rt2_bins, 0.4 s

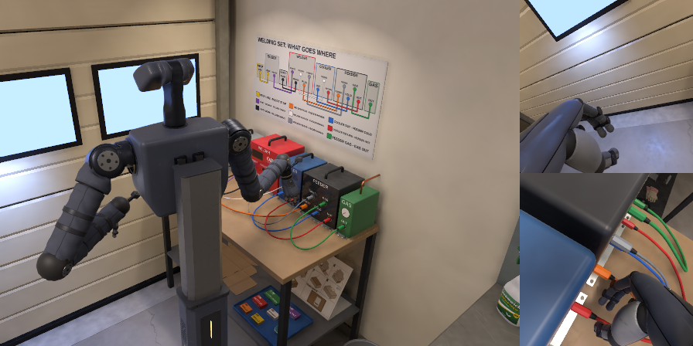R 290 -676 894, 43 -12 -89, -90 -11 -42, 23, tips 14 28 125, 24 66 125, 6 66 125, -10 41 66, -22 40 59. L 290 200 987, 16 -11 -98, -87 -49 -9, 23, tips 15 -28 124, 23 -66 125, 6 -66 125, -10 -40 66, -21 -39 59. Base. Camera -1168 475 1938, 75 -50 -44, -54 -84 3

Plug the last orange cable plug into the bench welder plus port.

0 123 151 132 128 128 128 195 128 128 128 128 128 128 128 128 128 128 128 128 129 127 129 128 128 128 128 128 128 192 128 128 128 128 128 128 128 128 128 128 128 128 128 128 128 128 128 128
